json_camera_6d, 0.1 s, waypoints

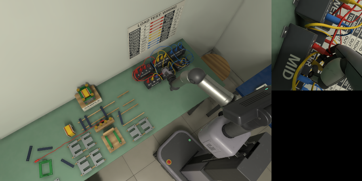R 245 -170 1457, 35 -56 75, -89 -46 8, 0, tips 15 33 89, 15 51 91, 5 37 53, -8 36 47. Base. Camera 1329, 1 -40 -92
{"arm": {"position": [0.245, -0.170, 1.457], "rotation": [-0.301, 0.694, 0.654, -0.885, -0.459, 0.079], "gripper": 0.000, "thumb": [0.015, 0.033, 0.089], "index": [0.015, 0.051, 0.091], "middle": [0.005, 0.037, 0.053], "ring": [-0.008, 0.036, 0.047]}, "base": [0.000, 0.000, 0.000]}

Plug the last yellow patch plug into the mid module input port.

{"arm": {"position": [0.249, -0.167, 1.469], "rotation": [-0.401, 0.638, 0.657, -0.866, -0.498, -0.046], "gripper": 0.000, "thumb": [0.017, 0.048, 0.080], "index": [0.018, 0.036, 0.082], "middle": [0.005, 0.037, 0.053], "ring": [-0.008, 0.035, 0.048]}, "base": [0.000, -0.001, 0.000]}
